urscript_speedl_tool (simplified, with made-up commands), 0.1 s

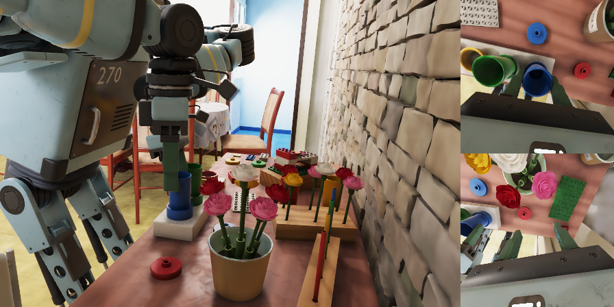R -84 170 485, 0 100 -1, 15 -1 -99, 64. L -101 260 698, 26 96 -4, -22 2 -98, 51. Base. Camera 381, 1 26 96, 100 -4 0

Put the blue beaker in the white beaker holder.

right: speedl(in_tool([0.000, 0.000, 0.000, 0.00, 0.00, 0.00]), a=5)
right: rq_move(106)
left: speedl(in_tool([-0.007, -0.005, 0.023, 0.00, 0.00, 0.00]), a=5)
left: rq_move(147)
set_base([0.000, 0.000, 0.00])
